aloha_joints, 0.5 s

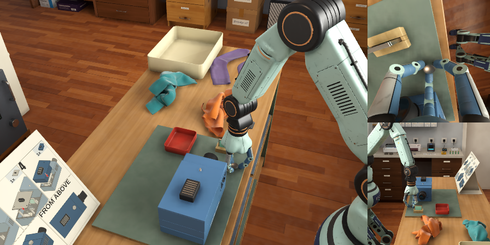R joints 21 29 121 8 23 -168, 363 -149 829, -1 0 -100, -76 65 1, 23, tips 0 -18 146, 18 10 147, -17 10 148. Torso joints 265. Base. Camera 136 634 1679, 36 -68 -64, -89 -45 -2
[0.364, 0.506, 2.110, 0.134, 0.399, -2.925, 0.16, 0.000, -0.018, 0.146, 0.018, 0.010, 0.147, -0.017, 0.010, 0.148, 0.265, 0.000, 0.000, 0.000]

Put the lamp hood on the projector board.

[0.365, 0.480, 2.113, 0.128, 0.422, -2.919, 0.22, 0.000, -0.023, 0.145, 0.021, 0.012, 0.147, -0.021, 0.013, 0.147, 0.265, 0.000, 0.000, 0.000]
